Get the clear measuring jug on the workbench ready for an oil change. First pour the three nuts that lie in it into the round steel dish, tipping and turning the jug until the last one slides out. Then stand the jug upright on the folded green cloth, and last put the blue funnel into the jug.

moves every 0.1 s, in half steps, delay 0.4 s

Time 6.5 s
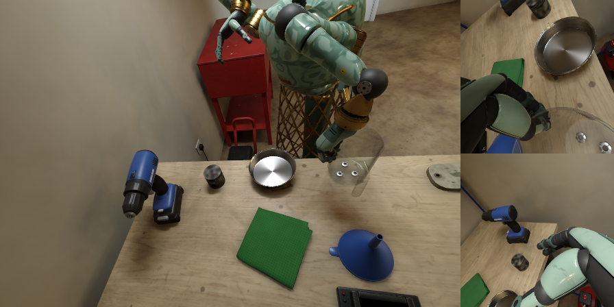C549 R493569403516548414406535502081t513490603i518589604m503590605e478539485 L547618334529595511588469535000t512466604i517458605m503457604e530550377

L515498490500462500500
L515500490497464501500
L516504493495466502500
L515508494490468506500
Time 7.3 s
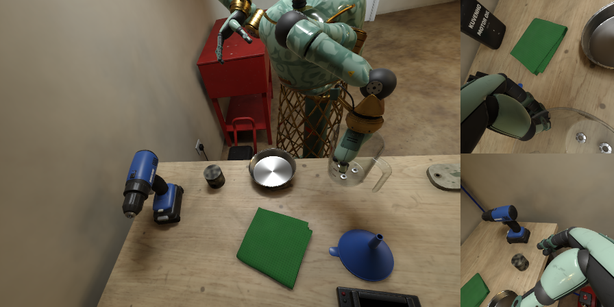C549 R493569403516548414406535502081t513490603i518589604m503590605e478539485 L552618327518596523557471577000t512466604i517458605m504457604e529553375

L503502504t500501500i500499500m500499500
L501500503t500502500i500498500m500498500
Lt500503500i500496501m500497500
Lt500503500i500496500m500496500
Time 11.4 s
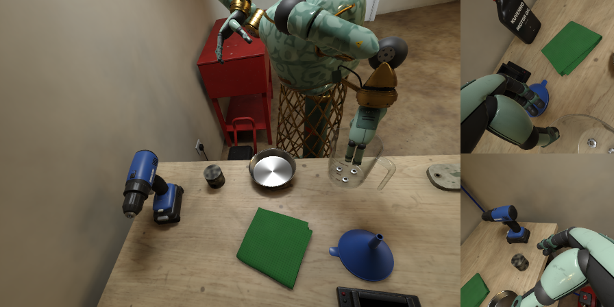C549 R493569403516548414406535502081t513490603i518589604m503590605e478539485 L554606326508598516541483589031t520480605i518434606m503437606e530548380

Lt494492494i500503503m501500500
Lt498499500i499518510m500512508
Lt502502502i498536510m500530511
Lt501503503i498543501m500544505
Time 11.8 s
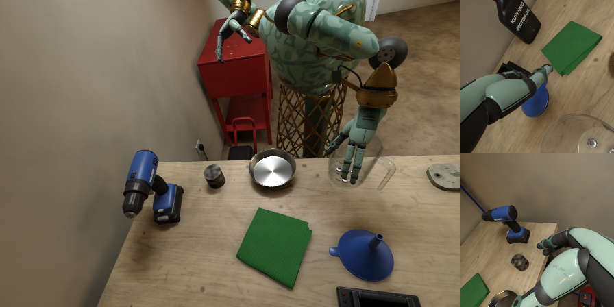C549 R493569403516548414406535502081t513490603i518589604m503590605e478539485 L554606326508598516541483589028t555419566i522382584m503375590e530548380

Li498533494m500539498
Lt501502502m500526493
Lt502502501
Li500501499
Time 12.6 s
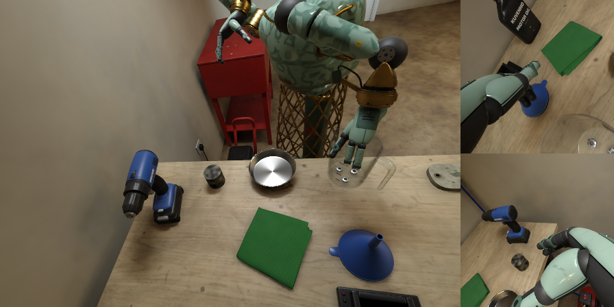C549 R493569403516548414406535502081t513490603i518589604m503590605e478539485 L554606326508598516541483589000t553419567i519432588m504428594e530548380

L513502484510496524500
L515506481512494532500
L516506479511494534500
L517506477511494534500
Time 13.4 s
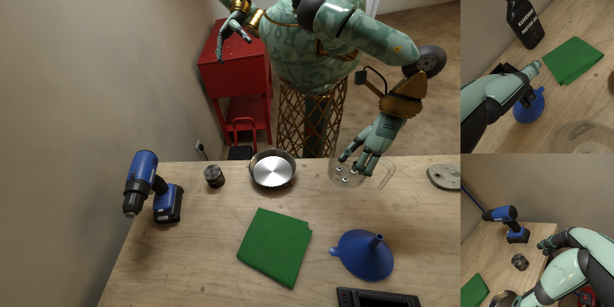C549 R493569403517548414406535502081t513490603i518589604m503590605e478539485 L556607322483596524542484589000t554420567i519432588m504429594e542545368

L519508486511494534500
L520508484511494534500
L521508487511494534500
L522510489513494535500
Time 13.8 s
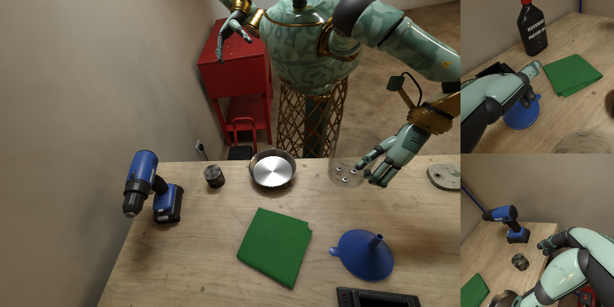C549 R493569403517548414406535502081t513490603i518589604m503590605e478539485 L559608316456583533542486590000t554420567i519432588m504429594e560548357

L523510492513494535500
L524512493512494532500
L524512497512494532500
L523512499513494535500
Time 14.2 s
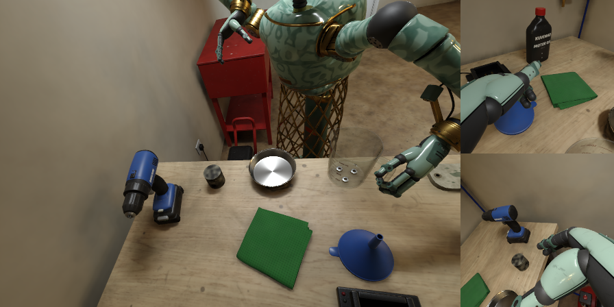C549 R493569403517548414406535502081t513490603i518589604m503590605e478539485 L563610313437568537541489590000t554420567i519432588m504429594e570553352

L523514504513494535500
L523516508512494532500
L522516510512494532500
L517518514513494535500
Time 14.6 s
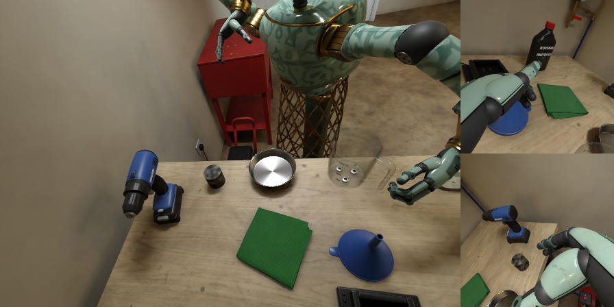C549 R493569403517548414406535502081t513490603i518589604m503590605e478539486 L567612311421546540540490591000t554420567i519432588m504429594e583562349

L514520517513494535500
L508520518512494532500
L504518518511494529500
L500514516510496524500
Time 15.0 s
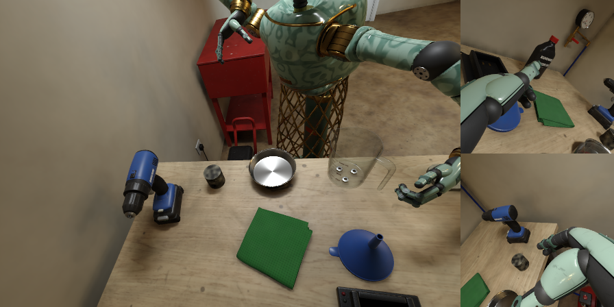C549 R493569403517548414406535502081t513490603i518589604m503590605e478539486 L572614311410520540539491592000t554420567i519432588m504429594e594574349

L498510512505498516500
L498504508502498508500
L499500506
hold
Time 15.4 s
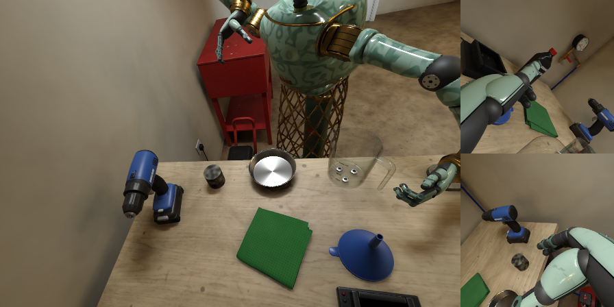C549 R493569403517548414406535502081t513490603i518589604m503590605e478539486 L574619314407490536537492593000t554420567i519432588m504429594e605587355

hold
hold
hold
hold
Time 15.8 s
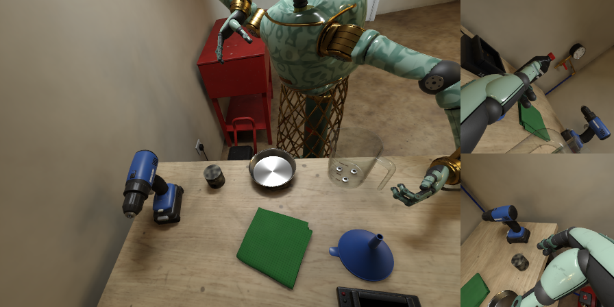C549 R493569403516548414406535502081t513490603i518589604m503590605e478539486 L574620315408484535536492593000t554420567i519432588m504429594e606589356

L501494507
hold
L499496506
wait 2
L496498511
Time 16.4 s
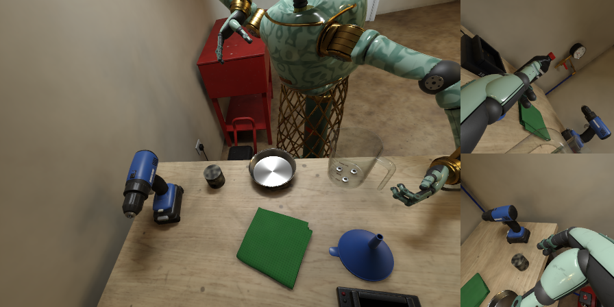C549 R493569403516548414406535502081t513490603i518589604m503590605e478539486 L574619315407485535536492593000t554420567i519432588m504429594e606588356

L490500517
L483504527500502500500
L478506536i500509495m500510494
L479504538500500500500i500505496m500506495
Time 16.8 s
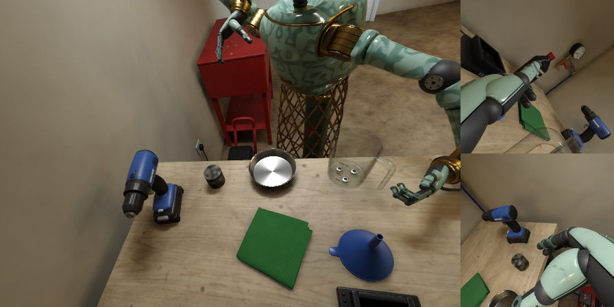C549 R493569403516548414406535502081t513490603i518589604m503590605e478539486 L574619315407484535536492593000t554420567i519432588m504429594e606588356

L481502538t499500500i500505496m500506496
L486502533t498499499i500505497m500505497
L490500526t497499499i500506497m500506496
L495498518t496498499i500506496m500506496
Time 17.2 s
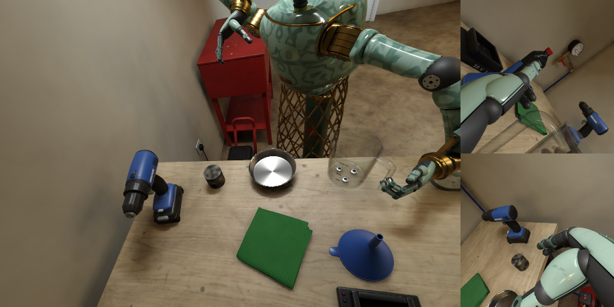C549 R493569403516548414406535502081t513490603i518589604m503590605e478539486 L570621321408484535537492593000t554420567i519437586m504434591e603585354

L498500512t502501500i500501500m500502500
hold
L500498504
hold
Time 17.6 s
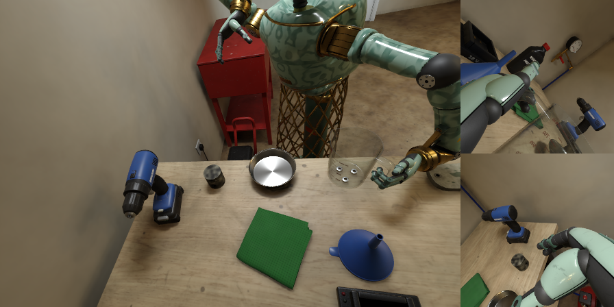C549 R493570403516548414406535502081t513490603i518589604m503590605e478539485 L567621327408484535536492593000t551419566i519443582m504441586e600581351

hold
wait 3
L499500502
hold
hold
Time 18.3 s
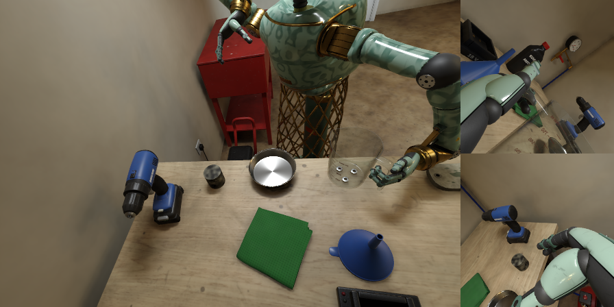C549 R493569403516548414406535502081t513490603i518589604m503590605e478539486 L567621327408484535536492593000t554420567i519443582m504442587e599581351

hold
Li500508492m500508491
hold
Li499507492m500507491
Li499505491m501506491
Li500505491m500506490
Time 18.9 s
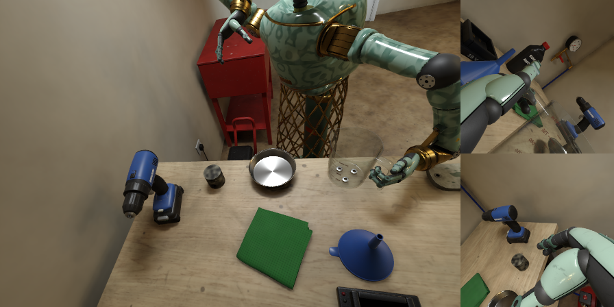C549 R493569403516548414406535502081t513490603i518589604m503590605e478539485 L567622327408484535536492593000t554420567i519443582m504442587e599581351

Li500505491m501506490
Li500505491m500505490
Li500501499m500505490
Li500500499m499500500
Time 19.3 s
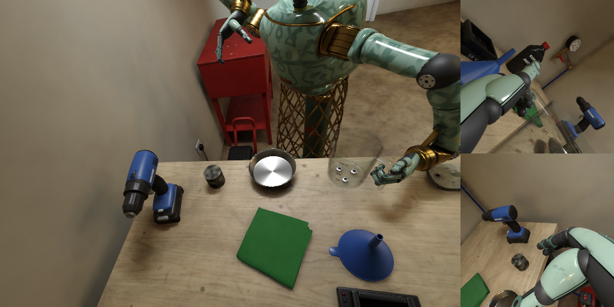C549 R493569403516548414406535502081t513490603i518589604m503590605e478539486 L567622327408484535536492593000t554420567i519453570m504452574e599581351

Lt499499500i500500499m500500499
Lt497498500i500500498m500500499
Lt495498499m501500499
Li500500498m500500498
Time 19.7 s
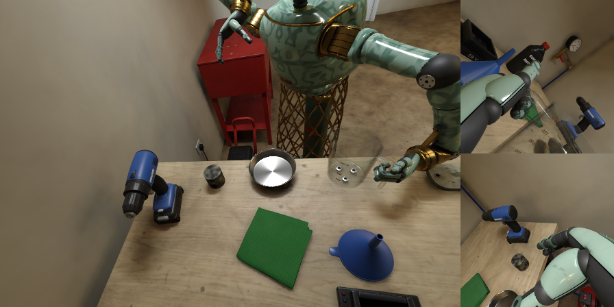C549 R493569403516548414406535502081t513490603i518589604m503590605e478539486 L567622327408484535536492593000t554420567i519457562m504458563e599581351

Lt497499499m500500498
Lt497499499
Lt497499500i500500498m500500498
Lm500500498
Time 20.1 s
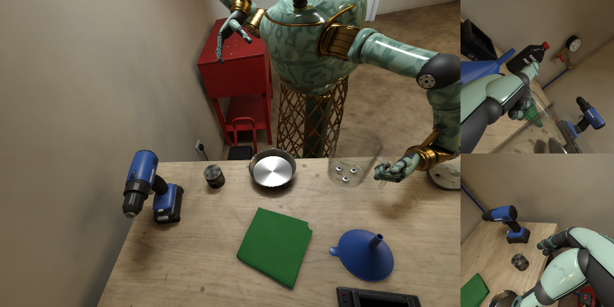C549 R493569403516548414406535502081t513490603i518589604m503590605e478539486 L567622327408484535536492593000t550418566i519457561m504458562e599581351

L500494504t498499500
L500486504501500503500i500500498m500500498
L498472503503500504500m500500498
L495458504503500504500
L493446505503500506500e479464493
L493444505503500506500i500500499m500500499e487460499
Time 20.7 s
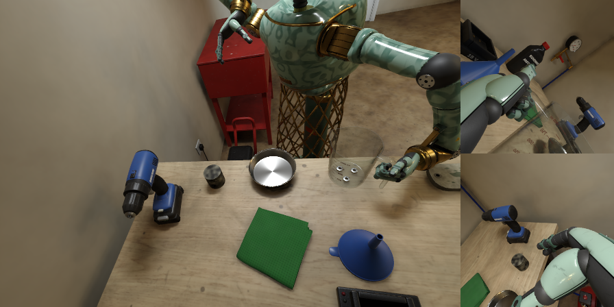C549 R493569403516548414406535502081t513490603i518589604m503590605e478539485 L567621327408484535536492593000t546416566i519457559m504458558e599581351

L494452506503500506500i500500498m500500498e492466502
L497466505e496478503
L500480504i501500498m500500498e499490502
L501492503502502501500i501500497m500500498
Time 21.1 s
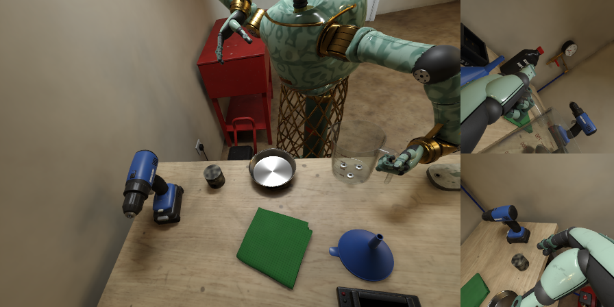C549 R493570403516548414406535502081t513490603i518589604m503590605e478539486 L565612327408480534536491593000t545416565i519458558m504458557e594575349

Lm500500498
Li500500496m500499496
hold
Lt502501500i500500496m500499496
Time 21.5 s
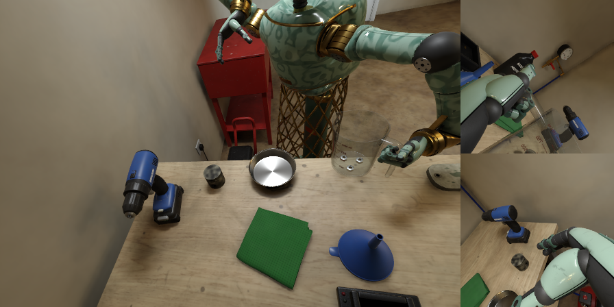C549 R493570403516548414406535502081t513490603i518589604m503590605e478539486 L565605327409478534537491593000t545416565i519459557m504458555e593569350

L499498506t505502501m500499496
L493492505496502500500t507503501i500500496
L483484506491506500500t507503501m500499496e498484503
L467470507483510497500t505502501m500499496e501474507
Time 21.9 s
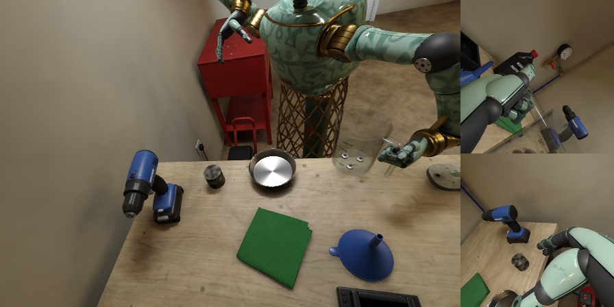C549 R493569403516548414406535502081t513490603i518589604m503590605e478540486 L565605327409477534537490592000t545416565i519460555m504458553e593569350

L455460507474512497500i501499496e497466510
L449462510471516495500m500499496e489466508
L445466513469518494500
L445474513468516496500i500499496m500499496
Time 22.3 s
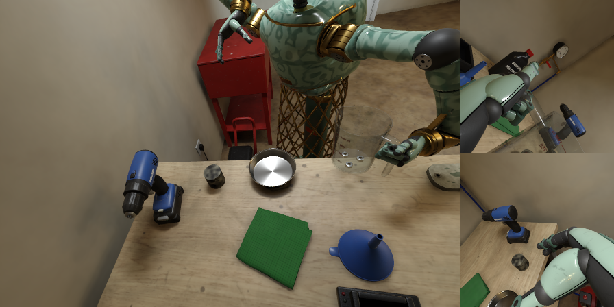C549 R493569403516548414406535502081t513490603i518589604m503590605e478539486 L562603328410480538540495592000t552419566i519461553m504460551e592567350

L445480513468516496500
L447486514468516496500m500498496
L448488515468516496500m500498496
L447490517468518496500i501499496
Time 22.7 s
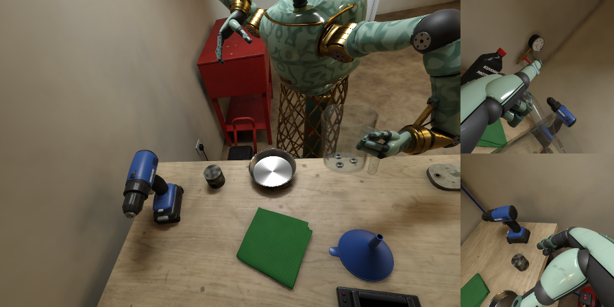C549 R493569403516548414406535502081t513490603i518589604m503590605e478539486 L550596330415493552551513585000t555420567i519462552m504461549e589559352

L447492517469518494500
L447496517469516494500
L449498518468516496500m500498497
L450500520468516496500
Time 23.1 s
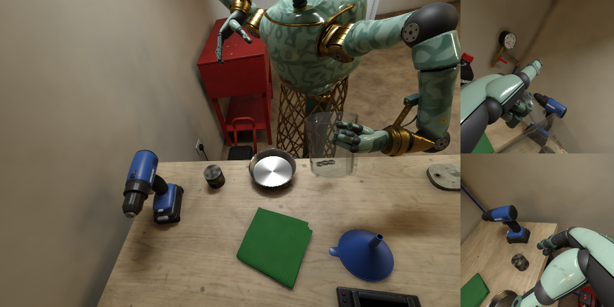C549 R493570403516548414406535502081t513490603i518589604m503590605e478539485 L537594333424512563563533570000t556420567i519463551m504461547e583555352

L451502518468516496500e472496501
L451504518468516496500i500499496e470500500
L451508518469516494500e465498501
L453510519469516494500
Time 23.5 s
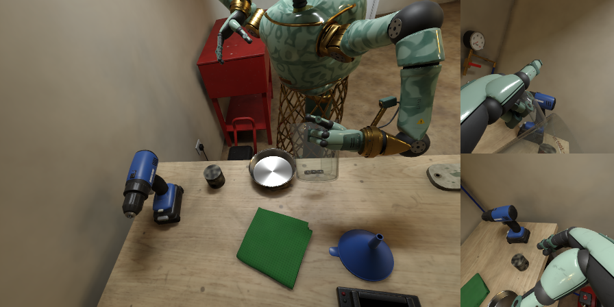C549 R493570403516548414406535502081t513490603i518589604m503590605e478539486 L527594336432528568572544554000t556420567i519463551m504461547e578554352

L453512519468516496500
L454516518466516495500
L455518519466516495500
L458518518468516496500
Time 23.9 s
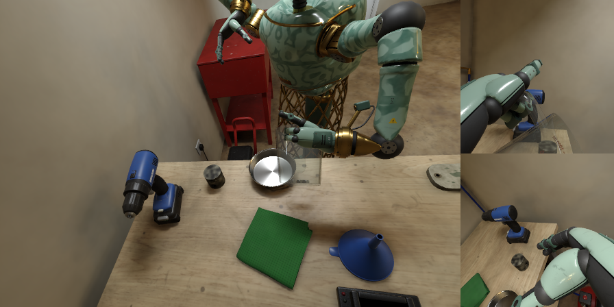C549 R493569403516548414406535502081t513490603i518589604m503590605e478539485 L515597339443549566580552530000t556420567i519463550m504461546e569552352

L462516515472516496500
L473512512479510497500
L483508509485506498500
L494502506
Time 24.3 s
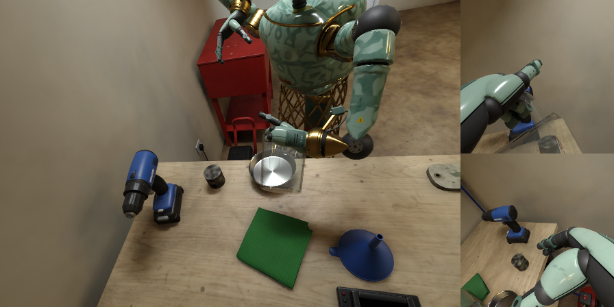C549 R493570403516548414406535502081t513490603i518589604m503590605e478539485 L506601342452564560584554509000t556420567i519463550m504461546e563552353

L500498504
hold
L503498504498500499500
hold
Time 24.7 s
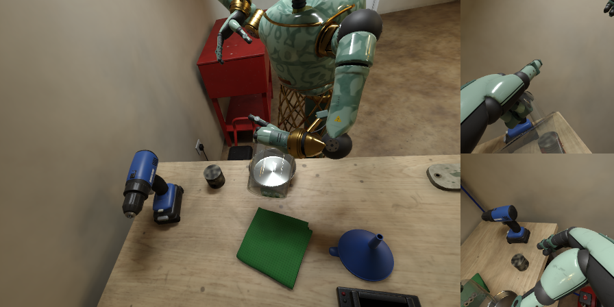C549 R493570403516548414406535502081t513490603i518589604m503590605e478539485 L500604344458573554585553495000t556420567i519463550m504461546e556552354

L500500509495500504500
L499504513492500510500
L500508521488500518500
L501514528481500526500
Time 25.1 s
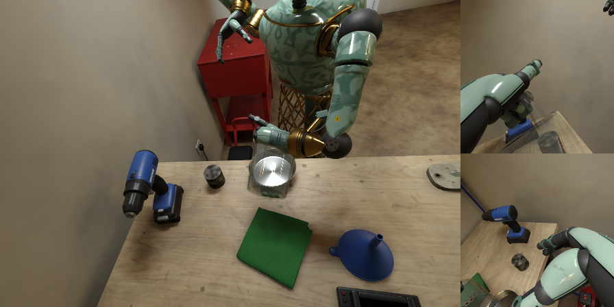C549 R493569403516548414406535502081t513490603i518589604m503590605e478539485 L501604344458573554585553495000t556420567i519463550m504462546e556552355

L507522533475500525500
L509528537470500520500
L510528540471502516500
L513526539471502511500
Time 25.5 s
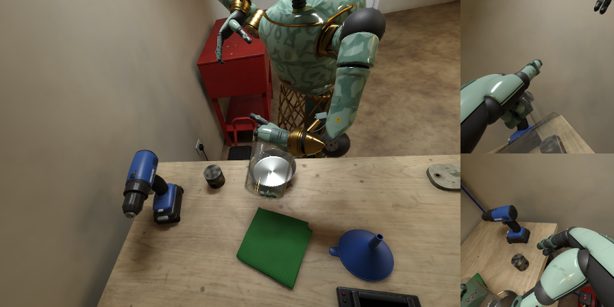C549 R493570403517548414406535502081t513490603i518589604m503590605e478539485 L500606346450572549579561491000t556420567i519463550m504462546e557552354

L512518532473500508500
L511508526476500507500e513496501
L509502525480502507500e513496501
L509502525481502505500
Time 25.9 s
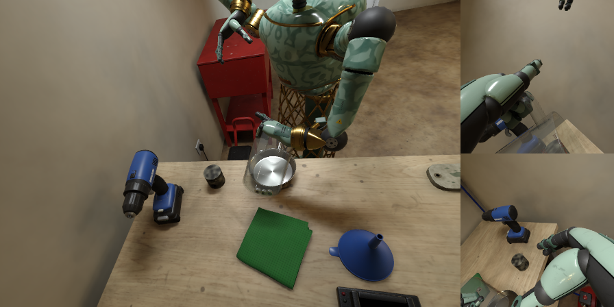C549 R493569403516548414406535502081t513490603i518589604m503590605e478539485 L501612353440572534569569478000t556420567i519463550m504462546e561552353

L508502523482500504500
L508502523482500504500
L508504523481502505500
L508504523483502506500
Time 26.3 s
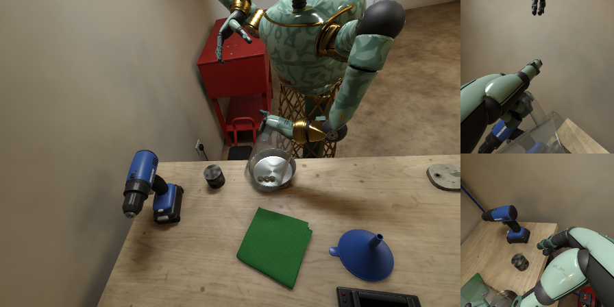C549 R493570403517548414406535502081t513490603i518589604m503590605e478539485 L503614358435573523565568467000t556420567i519463550m504462546e564551354

L509504521483500506500
L507504520484500505500
L505504516487500502500
L503502511492500502500
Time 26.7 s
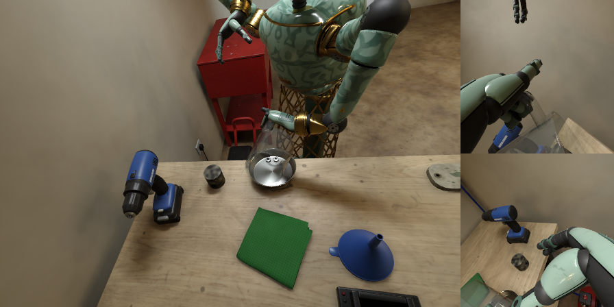C549 R493569403517548414406535502081t513490603i518589604m503590605e478539485 L504615362433573513563565457000t556420567i519463550m504462546e566549355

hold
hold
L500490500503500499500
L498480495506500497500
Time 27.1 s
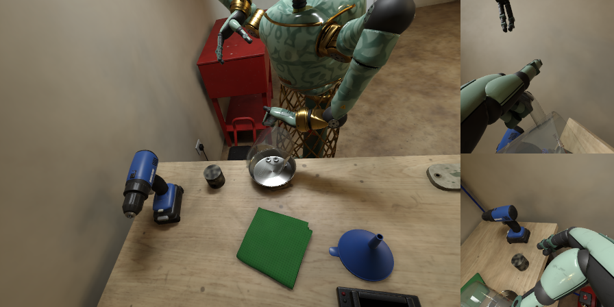C549 R493569403516548414406535502081t513490603i518589604m503590605e478539485 L506616365430572505561563451000t556420567i519463550m504462546e568549354

L496464486512500495500
L493452480519500495500
L493452476524498497500
L494458469527494501500
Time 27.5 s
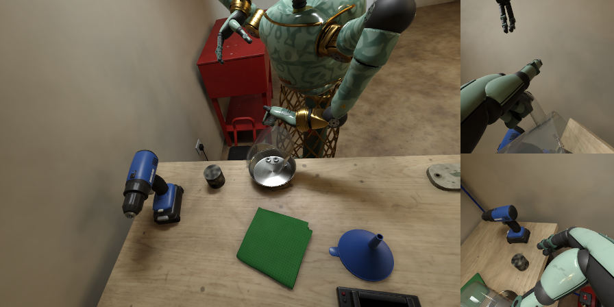C549 R493570403517548414406535502081t513490603i518589604m503590605e478539485 L505615365430571506561563452000t556420567i519463550m504462546e568549355

L495468463528488507500
L496478461530486512500
L497484460530484512500
L497486460530484512500
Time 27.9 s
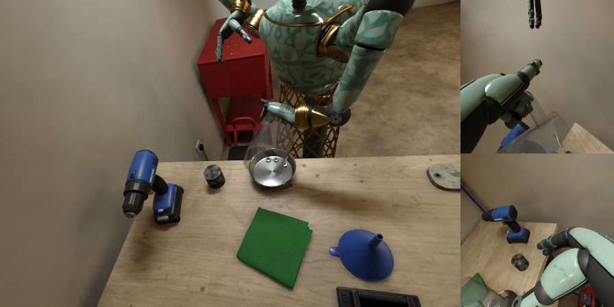C549 R493569403516548414406535502081t513490603i518589604m503590605e478539485 L504606360432572517563568463000t556420567i519463550m504462546e568544358

L497486460531484515500
L498486458531484515500
L501488457530484512500
L502490455530484512500
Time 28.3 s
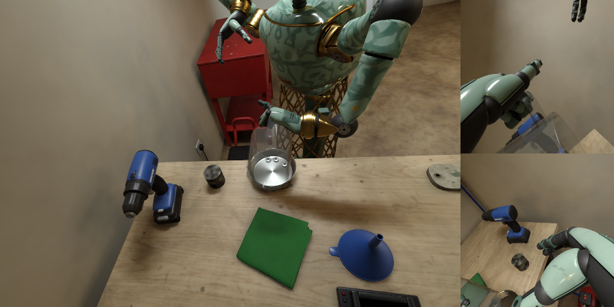C549 R493570403517548414406535502081t513490603i518589604m503590605e478539485 L503600349424559526559580490000t556420567i519463550m504462546e571549354

L502490455532484513500
L502490455532484513500
L503490454530484512500
L505492455530484512500
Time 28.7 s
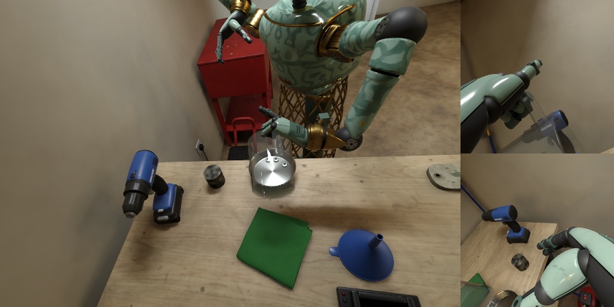C549 R493569403516548414406535502081t513490603i518589604m503590605e478539485 L502598341416546529552585514000t556420567i519463550m504462546e573554351

L505492455530484512500
L505490455532484513500
L506490456532484513500
L506492456530484512500
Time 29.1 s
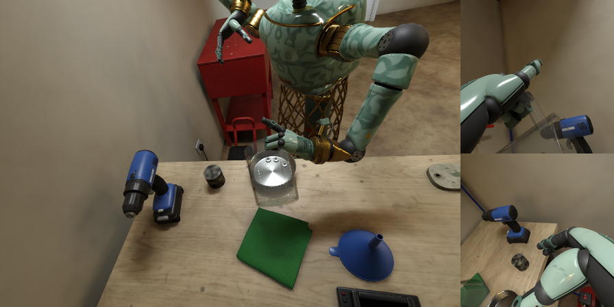C549 R493569403516548414406535502081t513490603i518589604m503590605e478539485 L502596329409531529540583540000t556420567i519463550m504462546e574560348

L508492456530484512500
L508492456532484513500
L508494456532484513500
L508498456530484512500
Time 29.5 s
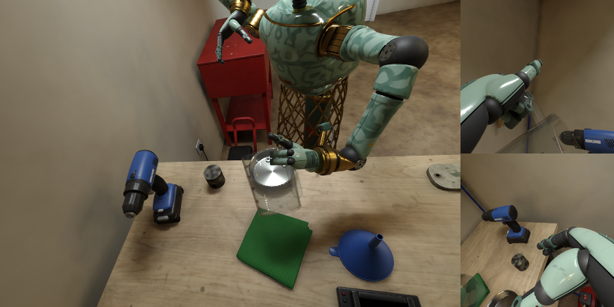C549 R493570403516548414406535502081t513490603i518589604m503590605e478539486 L503593318404515524527573563000t556420567i518463550m504462546e575565347

L510500457530484512500
L510502457532484513500
L509506459533484511500
L511510460533484511500
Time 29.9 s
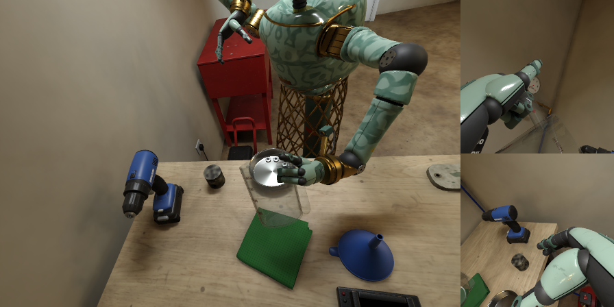C549 R493569403516548414406535502081t513490603i518589604m503590605e478539486 L505592307401501514512558581000t556420567i518463550m504462546e575568346

L510512462532484513500
L510516462532484513500
L510520465532484513500
L510524465530484512500
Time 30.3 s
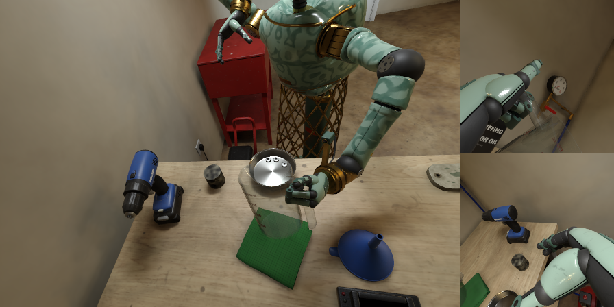C549 R493570403516548414406535502081t513490603i518589604m503590605e478539486 L507593297401490501497537593000t556420567i518464550m504462546e575570345

L510530466531484510500
L509534471530486512500
L507538479525488509500
L505542487515492506500
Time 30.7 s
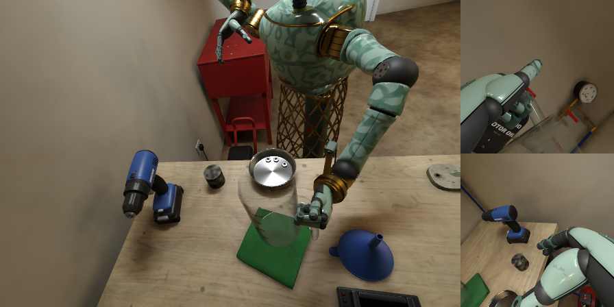C549 R493570403516548414406535502081t513490603i518589604m503590605e478539486 L509597287403481486484513598000t556420567i518464550m504462546e573573345

L503534495508496502500
L502522501
L502510505
hold
